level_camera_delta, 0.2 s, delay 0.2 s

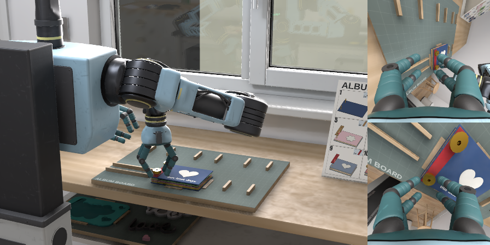R -80 655 1619, 2 100 -7, 98 0 20, 31, tips 18 -24 131, 19 24 131, -19 24 131, -19 -23 131. L -176 597 1789, 73 62 -29, 55 -78 -29, 31, tips 19 23 131, 19 -24 131, -19 -24 131, -19 24 131. Base. Camera 1513, 0 30 95, 100 1 0

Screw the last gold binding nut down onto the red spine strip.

R513500513499377500499t500500500i500500499m500499500r500500500 L500500500500500500501t500501500i500500500m500499500r500500500 B500500500
